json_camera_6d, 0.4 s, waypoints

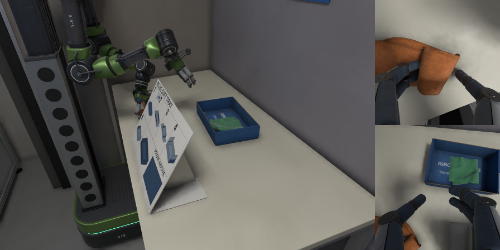R 3 -197 1109, 50 64 58, 45 39 -81, 42, tips 0 -30 145, 12 29 147, -12 29 146. L -217 -50 1232, 4 83 55, -35 53 -77, 65, tips 0 42 146, 12 -40 146, -12 -40 146. Base. Camera 625, -4 -85 -53
{"right": {"position": [0.003, -0.197, 1.109], "rotation": [0.740, -0.666, 0.089, 0.445, 0.387, -0.807], "gripper": 0.042, "thumb": [0.000, -0.030, 0.145], "index": [0.012, 0.029, 0.147], "middle": [-0.012, 0.029, 0.146]}, "left": {"position": [-0.217, -0.050, 1.232], "rotation": [0.937, 0.162, -0.309, -0.347, 0.532, -0.773], "gripper": 0.065, "thumb": [0.000, 0.042, 0.146], "index": [0.012, -0.040, 0.146], "middle": [-0.012, -0.040, 0.146]}, "base": [0.000, 0.000, 0.000]}

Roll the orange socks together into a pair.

{"right": {"position": [0.003, -0.197, 1.110], "rotation": [0.740, -0.667, 0.089, 0.445, 0.387, -0.807], "gripper": 0.043, "thumb": [0.000, -0.031, 0.146], "index": [0.012, 0.029, 0.147], "middle": [-0.012, 0.030, 0.147]}, "left": {"position": [-0.214, -0.052, 1.237], "rotation": [0.937, 0.162, -0.309, -0.347, 0.531, -0.774], "gripper": 0.030, "thumb": [0.000, 0.022, 0.146], "index": [0.012, -0.021, 0.147], "middle": [-0.012, -0.022, 0.146]}, "base": [0.000, 0.000, 0.000]}
